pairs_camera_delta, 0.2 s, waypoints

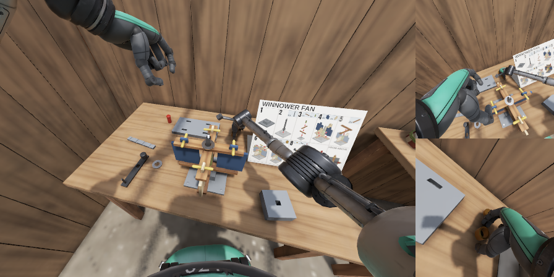R 158 -32 817, 0 69 73, 22 -71 67, 50, tips 15 15 124, 24 80 125, 7 80 125, -10 40 66, -21 38 60. L -93 -142 326, 37 69 62, -22 71 -67, 35, tips 15 -13 111, 15 -81 112, 6 -44 74, -10 -40 66, -21 -39 59. Base. Head -3 41. Camera 591, 1 -69 -73

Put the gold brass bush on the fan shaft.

R: position x=+0 y=+0 z=+0 rotation rx=+0.2 ry=-0.8 rz=-0.2 grip=-1 thumb thumb_x=+0 thumb_y=+0 thumb_z=+0 index index_x=+0 index_y=+0 index_z=+0 ring ring_x=+0 ring_y=+0 ring_z=+0 little little_x=+0 little_y=+0 little_z=+0 | L: position x=+0 y=+0 z=+0 grip=-1 thumb thumb_x=+1 thumb_y=+0 thumb_z=+0 index index_x=+0 index_y=+0 index_z=-1 middle middle_x=+0 middle_y=+0 middle_z=-1 ring ring_x=+0 ring_y=-2 ring_z=-1 little little_x=+0 little_y=+0 little_z=+0 | base forward=+0 left=+0 turn_left=+0.0
